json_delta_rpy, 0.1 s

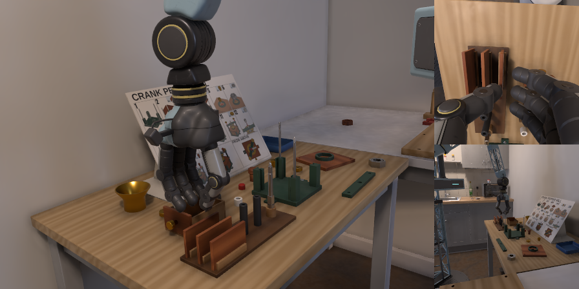R 345 518 927, 0 -1 -100, 68 73 0, 12, tips 0 -19 176, 30 16 178, 0 16 178, -30 16 178. Base. Camera -302 478 1212, 96 0 -28, -2 -100 -6

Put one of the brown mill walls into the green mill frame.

{"arm": {"position": {"x": -1.7, "y": 0.7, "z": -2.3}}}
